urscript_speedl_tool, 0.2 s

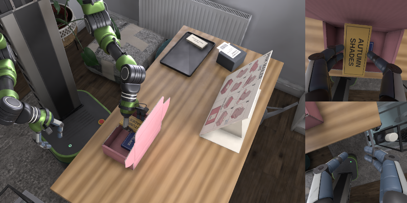R -364 961 519, 17 97 -16, -70 0 -72, 39, tips 0 -28 145, 12 27 147, -12 28 147. L -42 977 608, 20 97 -11, -51 1 -86, 54, tips 0 35 145, 12 -36 147, -12 -37 147. Base. Camera 1900, 3 80 60, 100 -3 0

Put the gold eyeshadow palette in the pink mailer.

speedl(in_tool([0.000, 0.002, 0.001, 0.00, 0.00, 0.00]), a=5) # right
rq_move(176) # right
set_thumb([0.000, 0.000, 0.000]) # right
set_index([0.000, 0.000, 0.000]) # right
set_middle([0.000, 0.000, 0.000]) # right
speedl(in_tool([0.000, 0.025, -0.003, 0.00, 0.00, 0.00]), a=5) # left
rq_move(175) # left
set_thumb([0.000, 0.000, 0.000]) # left
set_index([0.000, 0.000, 0.000]) # left
set_middle([0.000, 0.000, 0.000]) # left
set_base([0.000, 0.000, 0.00])
